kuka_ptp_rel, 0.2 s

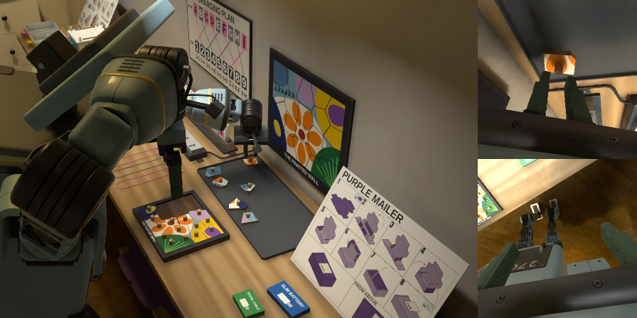R joints 3 136 59 123 147 -91 63, 256 -201 1294, 1 0 -100, 0 -100 0, 110. L joints 77 44 -68 57 50 -79 -89, 584 510 853, 9 36 -93, -97 24 0, 21. Torso joints 483. Base. Camera 188 -1056 1873, 19 82 -54, 97 -22 0

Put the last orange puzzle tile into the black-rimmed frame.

L: PTP_REL {A1 -0.42, A2 -0.34, A3 -0.04, A4 -0.52, A5 -0.17, A6 0.61, A7 0.09}
